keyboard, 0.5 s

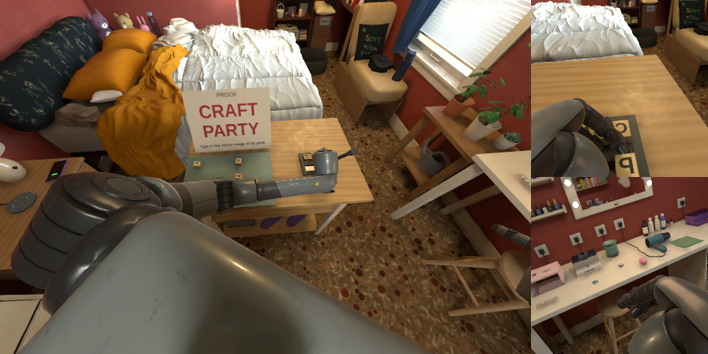R 534 369 70, 39 65 65, 83 6 -55, 96, tips 17 -13 122, 29 106 123, 6 107 125, -18 107 121. L 277 616 455, 53 85 5, 29 -13 -95, 12, tips 17 -27 123, 25 -66 125, 6 -45 64, -14 -43 56. Base. Head 27 58. Camera 1449, 0 84 54, 100 0 0

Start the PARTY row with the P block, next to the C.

L> z5 thumb -1 10 2 index 1 -11 2
